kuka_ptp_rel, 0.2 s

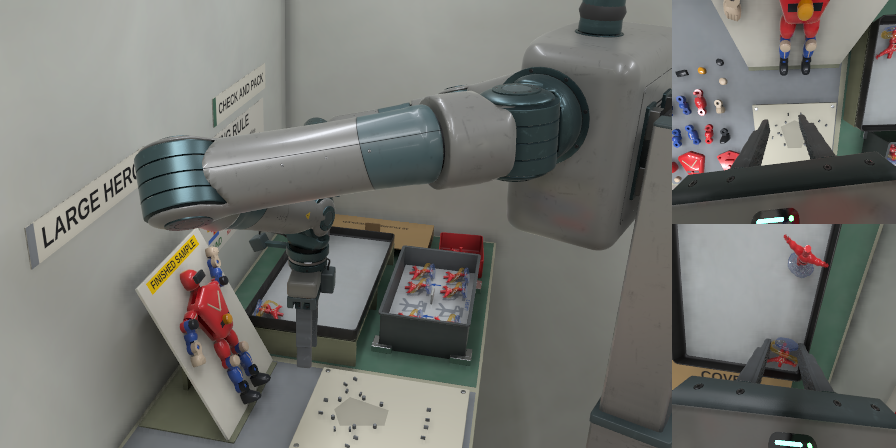R joints 63 23 -76 54 -111 78 -82, 739 -239 83, 0 0 -100, 92 39 0, 48. L joints 86 52 -124 133 -120 66 -63, 394 259 151, 0 0 -100, 47 -89 0, 54. Torso joints 887. Base. Camera -278 1175 907, 51 -75 -41, -82 -57 2

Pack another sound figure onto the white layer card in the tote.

R: PTP_REL {A1 0.12, A2 2.99, A3 -0.48, A4 7.94, A5 0.02, A6 1.95, A7 1.27}
R: GRIP(44.1)
L: PTP_REL {A1 0.00, A2 0.00, A3 0.00, A4 0.05, A5 -0.03, A6 0.03, A7 0.06}
